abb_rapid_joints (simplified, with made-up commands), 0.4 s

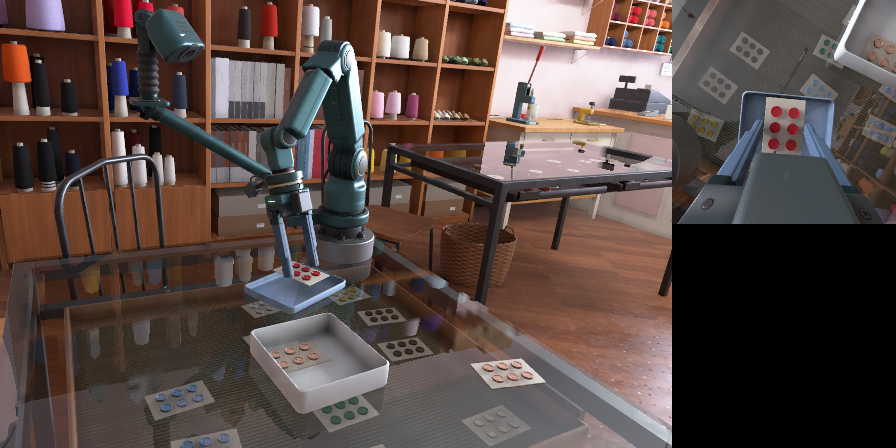R joints 57 16 124 28 41 -104, 152 -167 50, 28 14 -95, 43 -90 0, 59. Camera 936 -536 426, -83 46 -32, 46 88 8
MoveAbsJ [57.2,16.4,123.7,28.5,41.3,-104.2], v10, fine, tool0;
g_MoveTo 59.1;

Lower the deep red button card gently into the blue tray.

MoveAbsJ [58.3,18.4,123.8,29.2,39.6,-106.5], v30, fine, tool0;
g_MoveTo 56.0;
